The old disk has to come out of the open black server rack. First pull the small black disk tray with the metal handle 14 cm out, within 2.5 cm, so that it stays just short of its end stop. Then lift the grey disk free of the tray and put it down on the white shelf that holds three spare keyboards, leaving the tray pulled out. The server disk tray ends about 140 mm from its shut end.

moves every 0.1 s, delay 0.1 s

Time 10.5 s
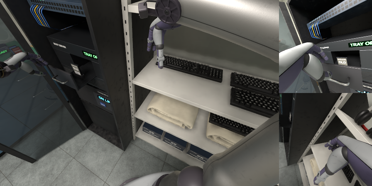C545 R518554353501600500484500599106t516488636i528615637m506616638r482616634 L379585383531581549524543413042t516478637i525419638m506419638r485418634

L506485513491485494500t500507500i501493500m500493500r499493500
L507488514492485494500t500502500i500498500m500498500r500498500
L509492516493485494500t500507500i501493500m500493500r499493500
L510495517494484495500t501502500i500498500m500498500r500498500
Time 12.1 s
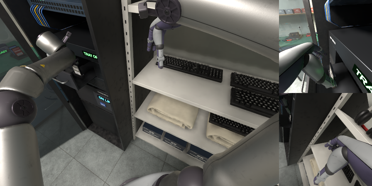C545 R518554353501600500484500599106t516488636i528615637m506616638r482616634 L399588409511585552592511462098t516506637i528393638m506391638r483391634

Lr500498500
hold
hold
Li500499500m500512500r500505501
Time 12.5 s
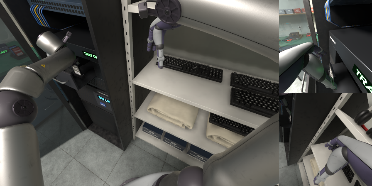C545 R518554353501600500484500599106t516488636i528615637m506616638r482616634 L399588409511585552592511462104t516509637i528389638m506388638r483388634

Lt500502499i500498499m500533496r502523501
Lt500503499m500559480r505556487
Lt500503499i500498499m500560465r506571462
Lr504553461
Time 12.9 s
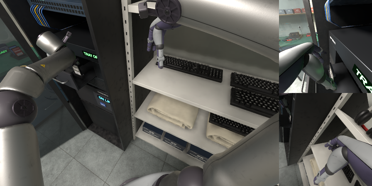C545 R518554353501600500484500599106t516488636i528615637m505616638r482616634 L399588409511585552592511462083t516511636i528387638m506435628r486428630

Lr502524472
Lm500506490r500506490
Lr500504491
L500503502t500493501i499504501
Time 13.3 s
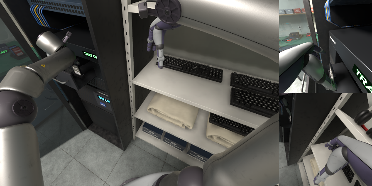C545 R518554353501600500484500599106t516488636i528615637m506616638r482616634 L399588409511585552592511462071t516512636i528386637m505462601r489467595

L499509506
L499516510i499506501
L499521511
L499521510500501500500t500495501i500504501m500501499r500500498
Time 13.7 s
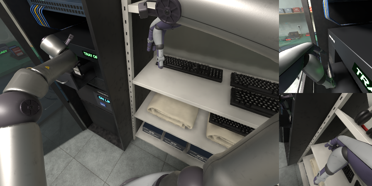C545 R518554353501600500484500599106t516488636i528615637m505616638r482616634 L399593412512585552592511462061t516505637i528391639m506464599r489470589

L498520507t500499500i500499499m500501500r500500499
L499518504t500498501i500501500m500500499
L500515502t500494501i500506501m500501497r500501498
L501511501t500502500i500501500m500499500r500500501
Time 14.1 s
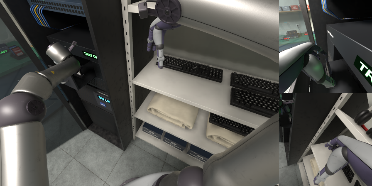C545 R518554353501600500484500599106t516488636i528615637m506616638r482616634 L398602414512585552591511461058t516503637i528393639m505464598r489469588

L500505500
Lm500499502
hold
L500500500t500497500i500503500
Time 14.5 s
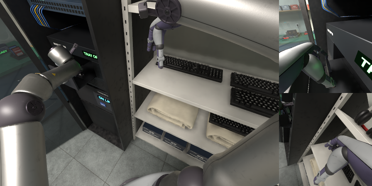C545 R518554353501600500484500599106t516488636i528615637m506616638r482616634 L398604414512585552591511461059t516504637i528394639m505463598r489470588

Lt500491500i499508500
Lt500490500i499510500
Lt500491499i499510499
Lt500491500i499510500
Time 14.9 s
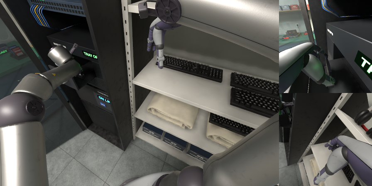C545 R518554353501600500484500599106t516488636i528615637m506616638r482616634 L398604414512585552591511461046t516495637i527402639m505463598r489470588

Lt500490500i499510500
Lt500497500i500503500r500500499
Lt501492500i500509500m500502496r500501496
Lt501485499i499515498m500502495r500502495
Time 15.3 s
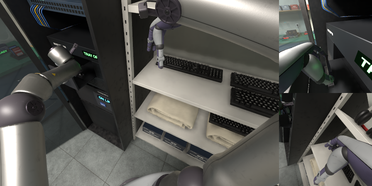C545 R518554353501600500484500599106t516488636i528615637m506616638r482616634 L398604414512585552591511461039t516491637i526407638m505464598r489470588

Lm500502495r500501495
Lt501483499i499516498m500502495r500501495
Lm500502495r500501495
Lm500502495r500501495
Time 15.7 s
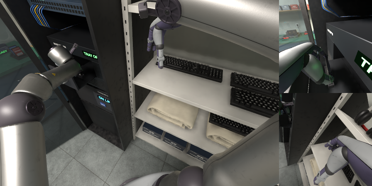C545 R518554353501600500484500599106t516488636i528615637m505616638r482616634 L398604414512585552591511461036t516491637i526409638m505466592r489471581

Lt502483499m500501495r500501495
Lm500501495r500501495
L500496500m500501495r500501495
L499486500m500501495r500500495
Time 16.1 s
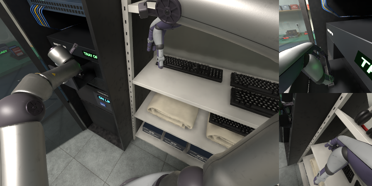C545 R518554353501600500484500599106t516488636i528615637m506616638r482616634 L398604414512585552591511461035t516491637i526409638m505468585r489473575

L500477500
L501473498501500500500m500500496r500499497
L504470493502500499500
L508467484504500498500
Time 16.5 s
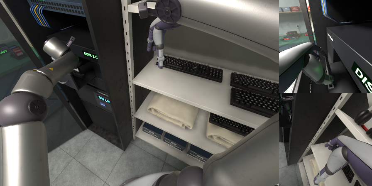C545 R518554353501600500484500599106t516488636i528615637m505616638r482616634 L399594414513584553591511461035t516490637i526409638m506469580r489472571

L510469479504501498500
L508477481504501498500
L506486488
hold
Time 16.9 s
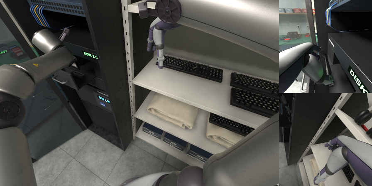C545 R518554353501600500484500599106t516488636i528615637m505616638r482616634 L402582406515580557591510461035t515490637i526409638m505469579r489472570

hold
L499500500
hold
R503500498 L502498496500501500500
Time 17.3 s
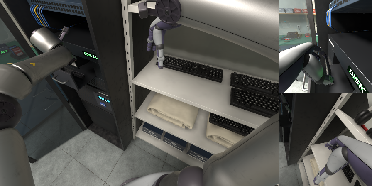C545 R518554353501600500484500599106t516488636i528615637m505616638r482616634 L403581405515580557591510461035t515490637i526409638m505469579r489472570

R512500494 L509494488500503502500
R522500488 L516489477500506505500
R530500484 L522486467500508507500
R534500482 L526483461499509508500
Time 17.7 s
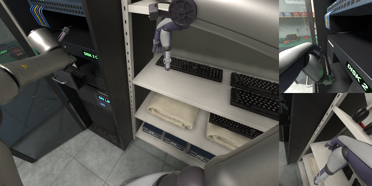C545 R525554350501600500484500599106t516488636i528615637m505616638r482616634 L407578398515581557588515455035t515490637i526409638m506469579r489472570

R536500481 L528482458499510509500
R535500481 L529483457499511509500
R536500480 L531485458499511510500
R536500480 L534487459499512511500
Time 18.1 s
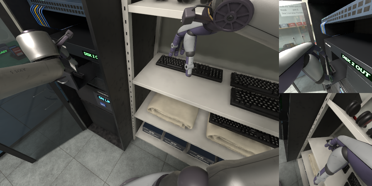C545 R540554341501600500484500599106t516488636i528615637m505616638r482616634 L420570380511583554578527443035t515490637i526409638m506469579r489472570

R535500481 L536491461498513512500
R536500481 L537495464498513513500
R536500482 L538499468498513514500
R535500482 L537502471498513514500
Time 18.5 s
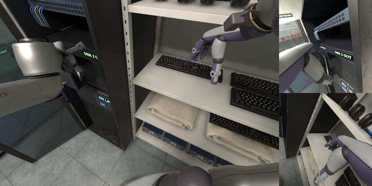C545 R556554333500600500484500599106t516488636i528615637m506616638r482616634 L435567363505585552559539430035t515490637i526409638m506469579r489472570

R535500482 L537504474498513513500t504483499m500500499
R531500483 L537506476498513513500
R525500487 L538509478498512514500
R516500492 L538511481499512514500
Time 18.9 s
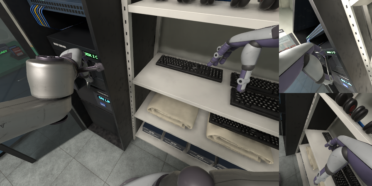C545 R570554325500600500485500599106t516488636i528615637m505616638r482616634 L451569351496587550535548420035t517491637i526409638m506468579r489472570

L537512484499513513500
R501500499 L537512487498512513500
L537513490498512514500
L538513493498512514500
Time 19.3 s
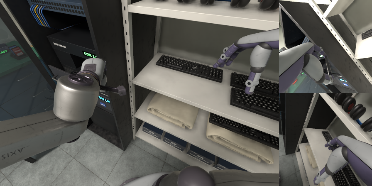C545 R573554323501600500485500599106t516488636i528615637m505616638r482616634 L467574345487586550510551415035t517491637i526409638m505468578r489472570

L539514498498512514500
L540514503498512514500
L541515509498512513500
L541516515498512513500t501483499
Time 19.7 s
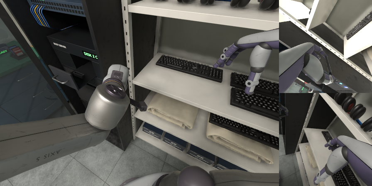C545 R573554323501600500485500599106t516488636i528615637m506616638r482616634 L484580345477583551483548414035t517491637i526409638m506468578r489472570

L542516522498512514500
L541515528498512513500
L540515533498511512500
L538514536499510511500
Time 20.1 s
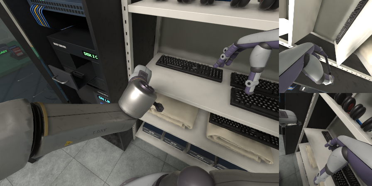C545 R573554323501600500485500599106t516488636i528615637m506616638r482616634 L502587355469579553459539418035t516491637i526409638m505468578r489472570

L537514538499509511500
L537515539499509511500
L536514538499509510500
L536513538499509510500
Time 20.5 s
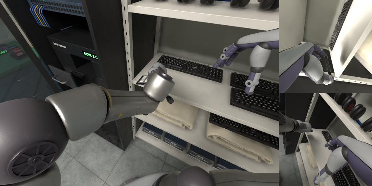C545 R573554323501600500485500599106t516488636i528615637m505616638r482616634 L518594372463575555442528423035t516491637i526409638m506468578r489472570

L536513538499509511500
L536514537499509511500
L535515535499509510500
L530518527500508508500
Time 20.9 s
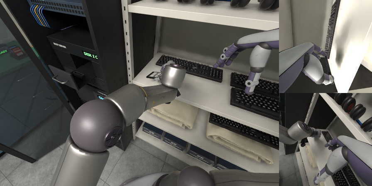C545 R573554323501600500485500599106t516488636i528615637m506616638r482616634 L534600388458570558429514431035t516491637i526409638m505468578r489472570

L521525513501505505500
L512528500501502502500
L507527495
L504524495
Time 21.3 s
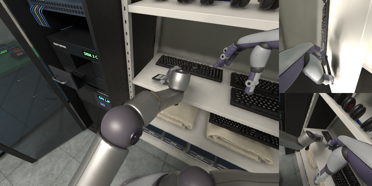C545 R573554323501600500485500599106t516488636i528615637m505616638r482616634 L542611392457567560424509436035t516491637i526409638m505468578r489472570

L502518497
L501511499
L500505500
hold
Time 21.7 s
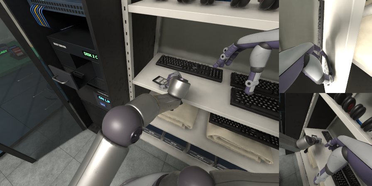C545 R573554323501600500485500599106t516488636i528615637m506616638r482616634 L543618391457567561424510436035t516490637i526409638m505468578r489472570

hold
Lt503485499i499513499
Lt501494500i499506500
Lt500501500i500499500
